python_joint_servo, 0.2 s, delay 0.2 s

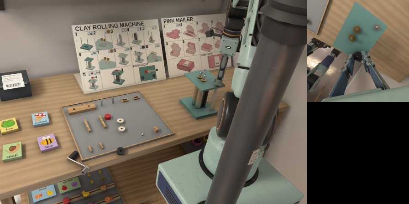R joints 39 25 3 104 -1 51 -82, 410 -288 177, 0 0 -100, 72 -70 0, 25. Torso joints 416. Base. Camera -280 430 698, 70 -43 -57, -47 -88 9
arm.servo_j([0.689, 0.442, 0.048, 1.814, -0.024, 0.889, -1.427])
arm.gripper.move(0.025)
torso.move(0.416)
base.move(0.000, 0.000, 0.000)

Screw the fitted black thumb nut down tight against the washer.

arm.servo_j([0.532, 0.445, -0.145, 1.814, 0.084, 0.889, -0.605])
arm.gripper.move(0.000)
